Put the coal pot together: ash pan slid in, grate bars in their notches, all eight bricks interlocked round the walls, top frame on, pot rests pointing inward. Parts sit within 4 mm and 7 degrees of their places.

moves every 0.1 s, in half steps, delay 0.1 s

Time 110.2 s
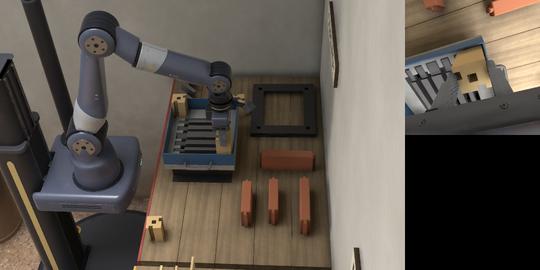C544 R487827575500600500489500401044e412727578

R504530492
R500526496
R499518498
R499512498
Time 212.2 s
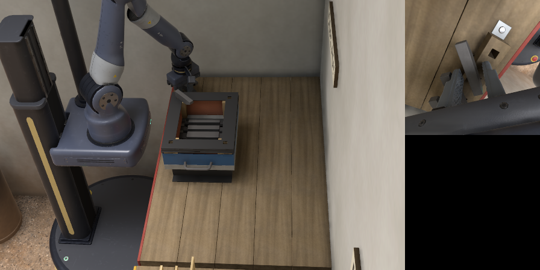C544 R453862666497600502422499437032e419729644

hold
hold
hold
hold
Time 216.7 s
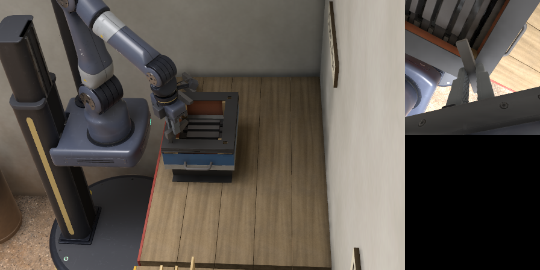C544 R450820582504600504563500422014e390723628

R500510500
R500510500
R500510500
R499510498
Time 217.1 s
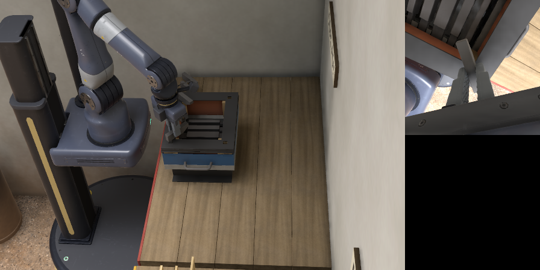C544 R450823582504600504563500422014e391723627

R497510499
R497510499
R499508498
R499508498
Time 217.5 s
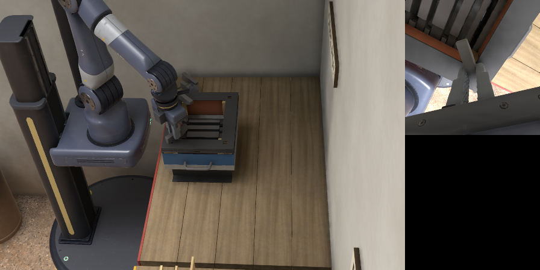C544 R450825582504600504563500422014e392723626

R499508498
R499498498
R499498498
hold
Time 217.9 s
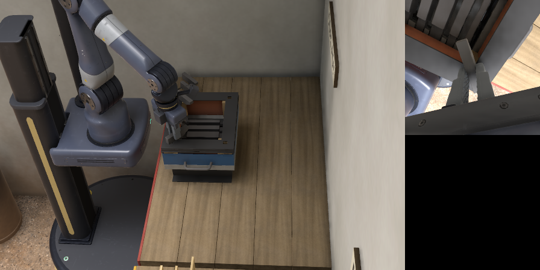C544 R450825582504600504563501422014e392723626

hold
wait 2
R499500498500500500510
hold
hold
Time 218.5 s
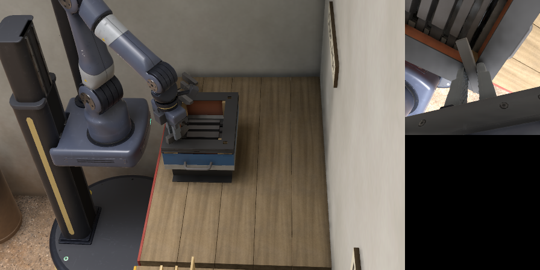C544 R450825582505600504563501422021e392723626

hold
R500496500
R500484500
R500470500
R500450506500498500500
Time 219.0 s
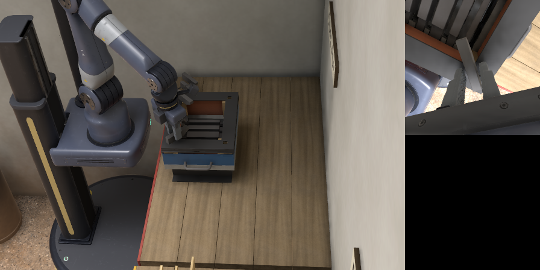C544 R450824581505600504563501422024e391723626

R500440517500492500500
R503458550498478501500
R509486582498466501503
R518504602498456501500
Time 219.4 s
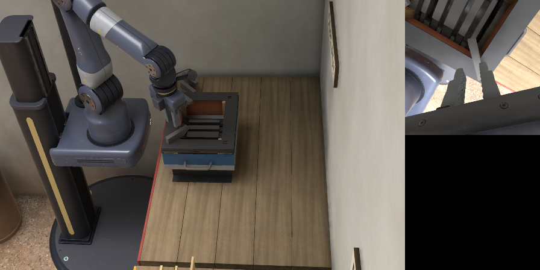C544 R451814587504600504569500427024e385723631

R527512609500452500500
R530514615500450500500
R525512614500452500500
R516512618500452500500
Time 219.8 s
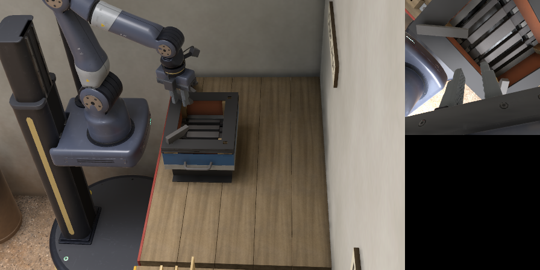C544 R456815610502600503589499455027e380724630

R507516617500454500500
R495528613502454499500
R487542609502454499500
R487554605500456500500
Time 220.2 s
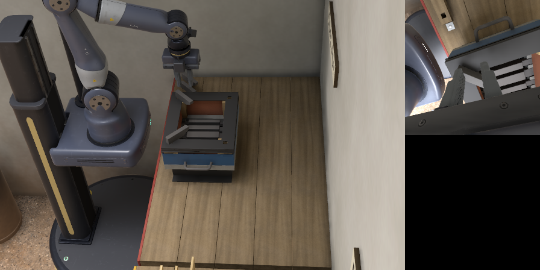C544 R458819635501600502599499489027e381723626

R493562603501456502500
R501564600503458501500
R505566600503458501500
R506566602503458501500
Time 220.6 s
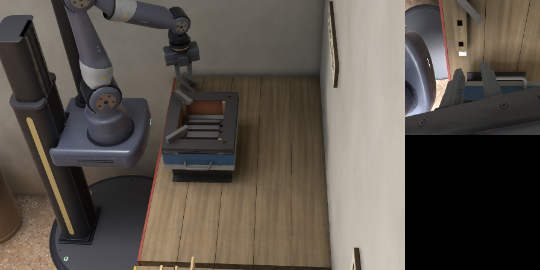C544 R456832657500600502598500521027e394723628

R508564602503458501500
R507560595502460499500
R506554585502464499500
R504540563503474501500
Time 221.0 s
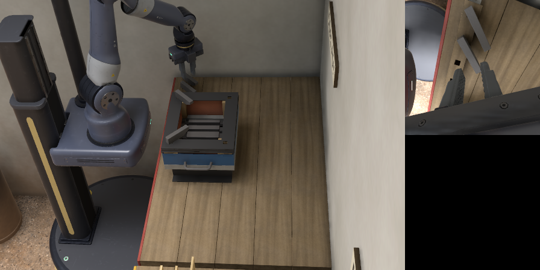C544 R458845679498600502586501551027e411727642

R504526539503484501500
R502512516502492499500
hold
hold
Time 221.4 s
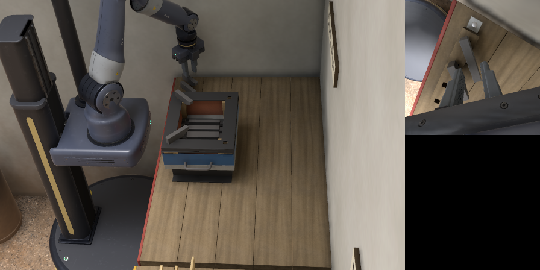C544 R459852689497600502578501562027e417730650

hold
R499510498499500503500
R497522499
R497532497497500503500
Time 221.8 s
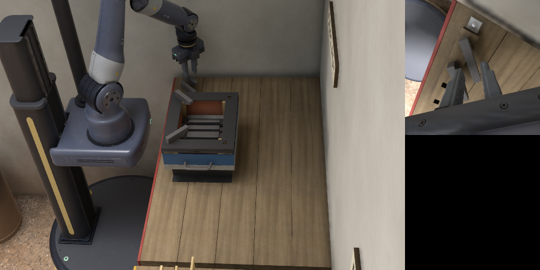C544 R458852689497600502578501562027e418730651

R497536497
R497532499
R497522499
R499512498
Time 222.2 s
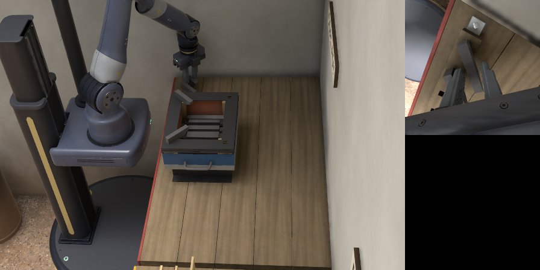C544 R458860689495600500578503562027e422733655

hold
hold
R499498498500500500473
hold
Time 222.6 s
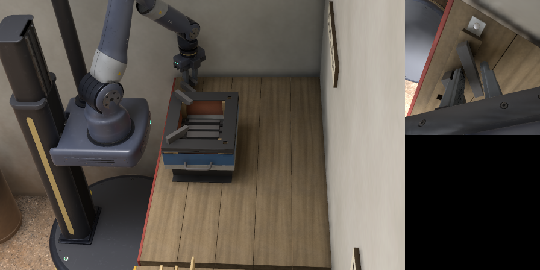C544 R458862689495600500578503562027e423734656

hold
hold
hold
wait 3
R499484498
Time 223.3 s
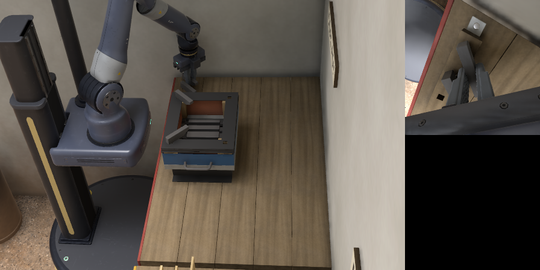C544 R458861689495600500578503562014e423734656

R499464496
R501440491500504500500
R508424480500512500500
R520424450497532499500
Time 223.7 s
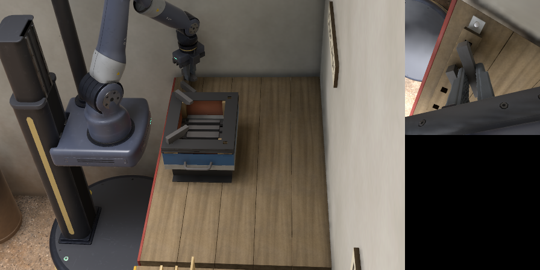C544 R458854688495600500579503561014e419731652

R532432420497550499500
R539438404497560499500
R540440400497564499500
R542438399497566499500
